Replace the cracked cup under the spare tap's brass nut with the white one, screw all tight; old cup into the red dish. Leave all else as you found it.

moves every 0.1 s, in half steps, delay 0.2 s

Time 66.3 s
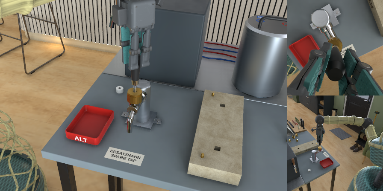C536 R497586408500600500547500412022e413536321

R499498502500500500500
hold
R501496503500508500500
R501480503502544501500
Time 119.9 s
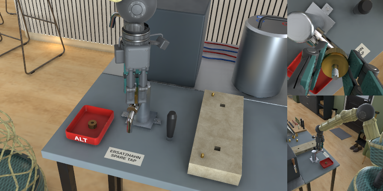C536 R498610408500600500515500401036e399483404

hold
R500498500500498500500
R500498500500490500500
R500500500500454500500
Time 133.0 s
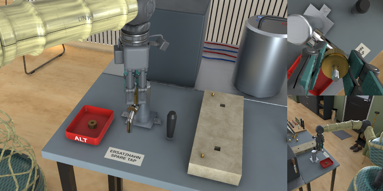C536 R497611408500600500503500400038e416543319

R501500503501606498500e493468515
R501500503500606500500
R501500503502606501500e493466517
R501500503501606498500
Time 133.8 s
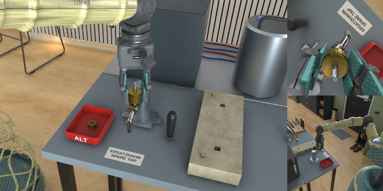C536 R497611408500600500400500496037e412528326

R501500503501606498500e490458531
R501500503501606498500
R501500503500604500500e489456536
R501500503500604500500
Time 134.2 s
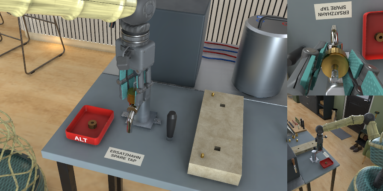C536 R497611408500600500427500569037e410519332

R501500503500606500500e488454544
R501500503501606498500
R501500503500604500500e488454553
R501500503500604500500e488454557
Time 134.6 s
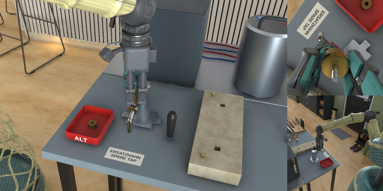C536 R497611408499600500497500600037e407510340

R501500503500606500500e489454562
R501500503498606499500
R501500503498606499500e489456574
R501500503498606499500
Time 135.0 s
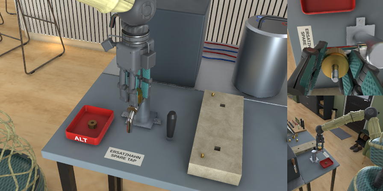C536 R497611408500600501569500573037e405500352

R501500503500604500500e489462580
R501500503500604500500
R501500503500606500500e491470587
R501498503498606499500
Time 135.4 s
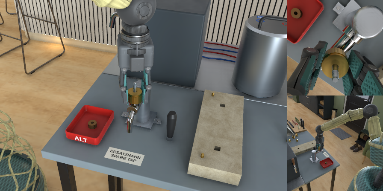C536 R497611408500600501600500502037e402491368

R501498503498604499500e494478592
R501498503498604499500
R502498501500600500490e496486591
R501498503500594500490
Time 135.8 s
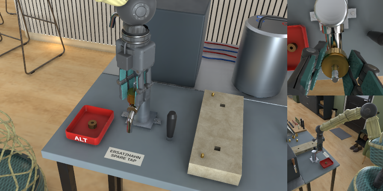C536 R498611408500600500573500432038e400485386

R502500501498566499490
hold
R502500501499508497500
hold
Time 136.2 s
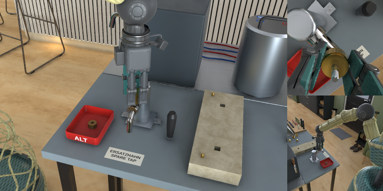C536 R498611408499600500517500402038e400483404

hold
R502500501500502500500
hold
hold
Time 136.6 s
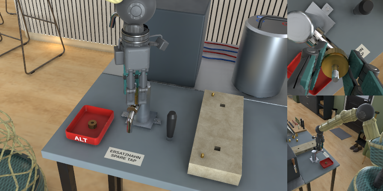C536 R498611408500600500516500401037e399483405

R500500500500516500500e499504550
R500500500500528500500e499506588
R499500502498524499500
hold
R500500500
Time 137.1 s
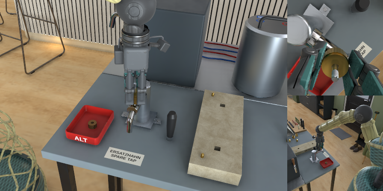C536 R498611408500600501505501400038e399484413

hold
R500500500499498502514
hold
R500500500500498500500
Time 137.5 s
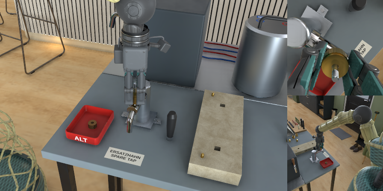C536 R498611408500600500502500400037e399484416

hold
R499498502500492500504
R499484502500458500500
R500468500500422500500
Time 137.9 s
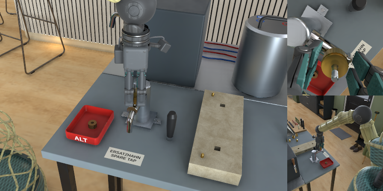C536 R498611408500600500503500400054e399484416

R501454498500406500500
R500444500500402500500e476486409
R504440501500402500500e478492403
R507442498500402500500e486500405
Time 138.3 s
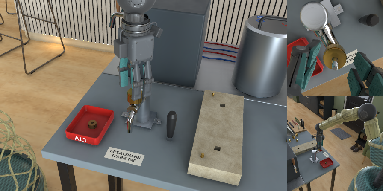C536 R498604408500600500556500417055e396481405

R516456497499402502500e501512410
R526472498499402502500e519524414
R537496495499402502500e536538419
R547512492502402501500e547550425
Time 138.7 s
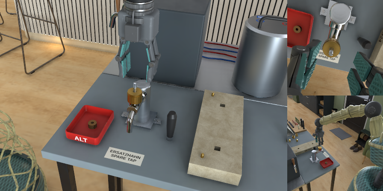C536 R500592408500600500597500477055e394481385

R551528491502402501500e556560430
R549538492500404500500e556564436
R544544493498404499500e554564442
R542546494500402500500e550566447
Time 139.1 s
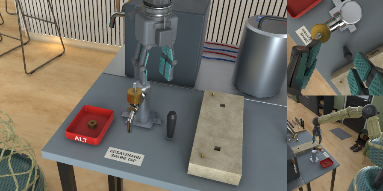C536 R510596406500600500587500549055e403491369

R537548495500402500500e547566450
R531552495500402500500e544566455
R524550497501402498500e537562457
R517548499501408498500e529558461
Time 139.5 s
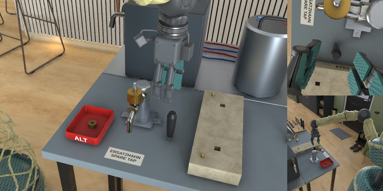C536 R519606404499600500532500595055e415506357

R509538499500442500500e520538477
R504528501e511518493
R499512502
hold
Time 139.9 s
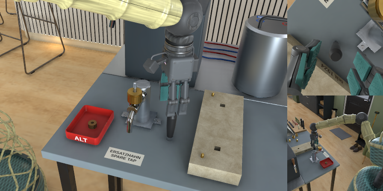C536 R522616404499600500480500598055e421518350

hold
hold
R503522503
R505546504
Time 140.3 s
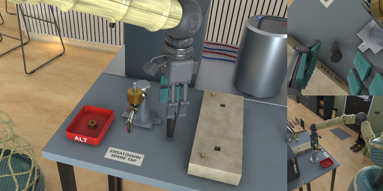C536 R522617404500600500480500598055e422518349

R503556503
R499546502e513520498
R497534501e510518495
R500524500
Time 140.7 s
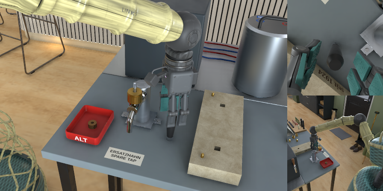C536 R522626404499600500480500598055e424521350

R500512500
hold
hold
R500500500500498500460
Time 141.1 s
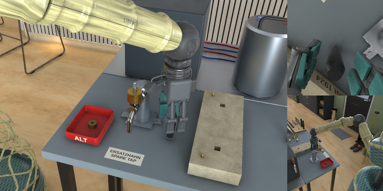C536 R522630404500600500480500598055e426524350

R500500500500498500460
R500500500500500500460
R500498500500502500460
R500500500500500500477
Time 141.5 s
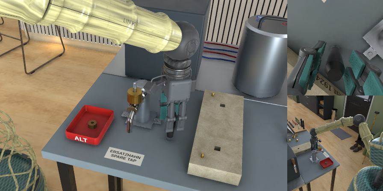C536 R522630404500600500479500598029e426524350

hold
hold
hold
R499484502500460500500
R499468502498420499500e493514470
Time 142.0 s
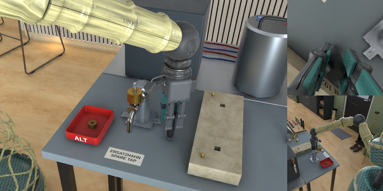C536 R522630404500600500479500598023e426524350

R498450499498404499500e491516463
R497440501500402500500e488514465
R495434503500402500500e486508470
R491434503500402500500e488508473
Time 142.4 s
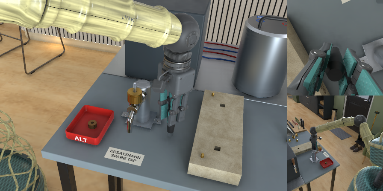C536 R522624404500600500437500578023e425526345

R487434502497402501500e487506475
R483436501497402501500e487506475
R480438502499402502500e487506475
R477440505499402502500e486506477
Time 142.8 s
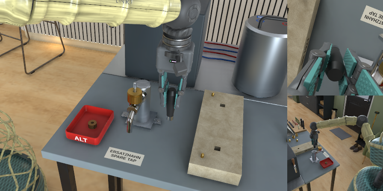C536 R520610405500600500401500515023e422528339

R473442504500402500500e484502478
R469442505500402500500e484504476
R465444506497404501500e484506476
R460450506497404501500e484506476
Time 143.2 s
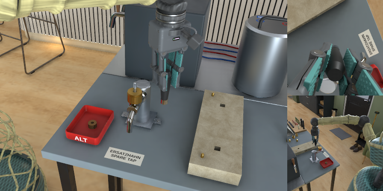C536 R515597405500600500416500445023e419528333

R455454509499402502500e483506476
R451456508499402502500e483508474
R453466508499402502500e487514475
R460478506499408502500e491516476
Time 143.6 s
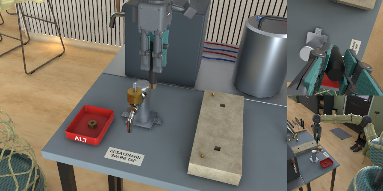C536 R507585406500600500474500403023e415529328

R473494504499444502500e495514484
R484504503500480500500
R492506504
hold
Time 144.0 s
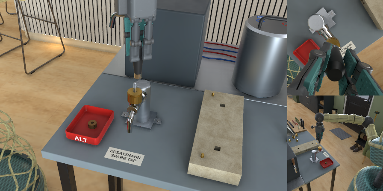C536 R498580407500600500534500406023e413532323

hold
R500500500
R500502500
R497512501
R497520501
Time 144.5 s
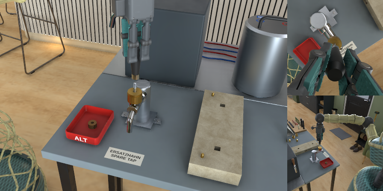C536 R497581408500600500536500407023e412533322

R499518502
R500510500
R499508502
R499506502
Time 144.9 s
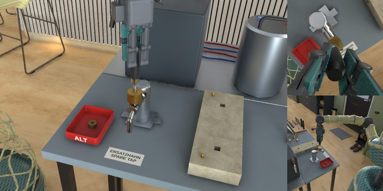C536 R497585408500600500535500406023e412534322

hold
R500500500
hold
hold
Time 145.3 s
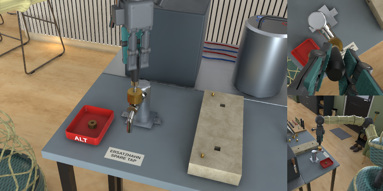C536 R497586408500600500535500406023e413534322

R499502502
R500504500500506500500
R500506500500544500500e497492503
R500506500500584500500
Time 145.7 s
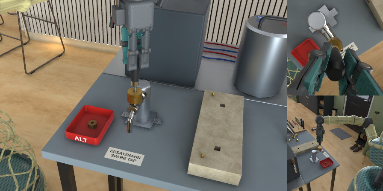C536 R497586408500600500535500406023e413534322

R500506500500602500500e488470511
R500506500500606500500
R500506500502608501500e486464517
R499504502500610500500
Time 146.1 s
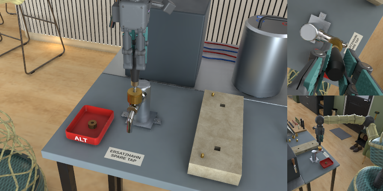C536 R497586408500600500476500403023e411530323

R499504502500612500500e485462520
R499504502500612500500
R499504502500612500500e486460525
R499504502500612500500
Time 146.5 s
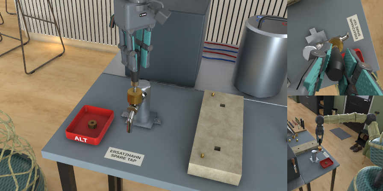C536 R497586408500600500413500451022e407521327

R501504503500612500500
R501504503500612500500e483454534
R501504503500612500500
R501504503500612500500e482454543
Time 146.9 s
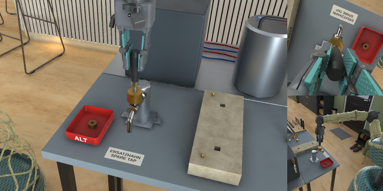C536 R497586408500600501405500531022e404512333

R501504503500612500500
R502504501500612500500e484454551
R501504503500612500500
R502504501500610500500
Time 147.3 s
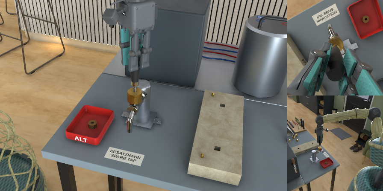C536 R497586408500600501459500591022e399502342

R502504501500610500500e483454566
R502504501499610502500
R502504501499610502500e486458577
R502504501499612502500
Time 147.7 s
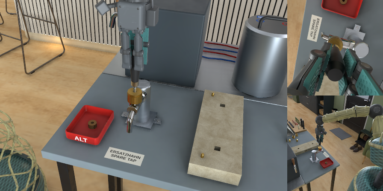C536 R497586408501600501539499592022e395492354

R500504500498612499500e487462588
R500504500497610501500
R500504500499610502500
R500504500500610500500e489476599
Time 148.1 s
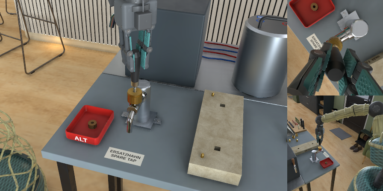C536 R497586408501600501594499533022e391483371

R500504500497610501500
R500504500497612501500e495488603
R500504500498612499500
R500504500500610500500
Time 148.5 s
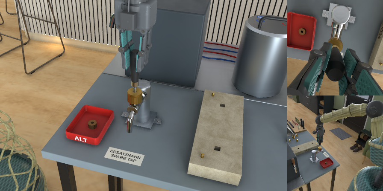C536 R498586408500600501588500453022e389478391

R500504500500610500500e500506605
R500504500497608501500
R498502499497574501500e504510573
hold
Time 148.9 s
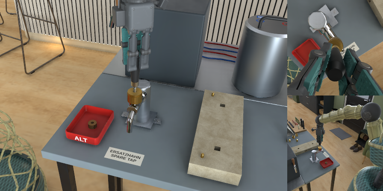C536 R498587408500600501525501403022e388477412

R499502497498504499500
R500502500498500499500
R500502500498500499513
hold
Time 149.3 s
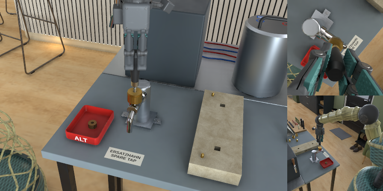C536 R498587408500600501502501400022e389479421

hold
hold
R498500499500496500500
R498500499500462500500
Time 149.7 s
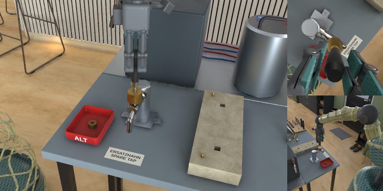C536 R498587408500600500502500400036e389479422

R500500500500420500500e498490426
R500500500500396500500
R500500500500390500500e501498398
R501500503500388500500
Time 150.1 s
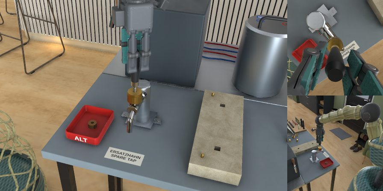C536 R498587408500600500540500409035e388478414

R501500503500390500500e507508397
R500500500499390502500
R500500500499390502500e511520401
R499500502500390500500
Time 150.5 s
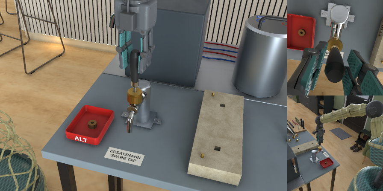C536 R498587408500600500595500468035e389478393

R500500500500390500500e513530406
R500498500500390500500
R502500501500390500500e517538413
R499502502499390502500
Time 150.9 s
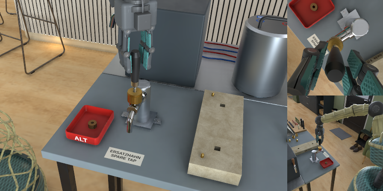C536 R497587408500600500587500549035e392483372

R499500502499390502500e520546424
R499500502500390500500
R500500500500390500500e519548435
R500500500500390500500
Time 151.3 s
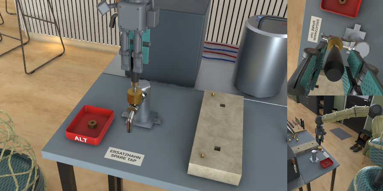C536 R498587408500600500523500597035e396492355

R500500500500390500500e522550444
R499500502497390501500
R500500500497390501500e520550456
R499500502500390500500
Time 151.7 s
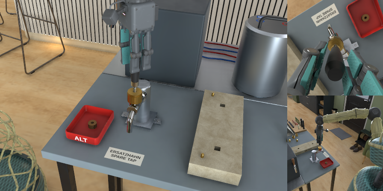C536 R497587408500600500444500583036e400502342

R500502500500390500500e519550460
R500500500500390500500
R499500502497390501500e520546471
R499500502497390501500
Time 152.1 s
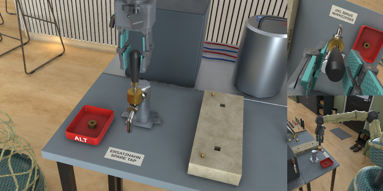C536 R497587408500600500401500515035e404512333

R500500500499390502500e518542476
R499500502500390500500
R500500500500390500500e515542478
R500500500498390499500
